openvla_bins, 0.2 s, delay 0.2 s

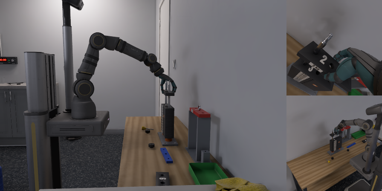R 146 -21 1309, -1 99 16, 100 1 -5, 43, tips 13 13 104, 19 67 105, 5 70 105. Base. Camera 438, 0 -99 -13

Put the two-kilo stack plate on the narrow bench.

128 105 125 128 128 128 89 128 128 128 128 128 128 128 128 128 128 128 128
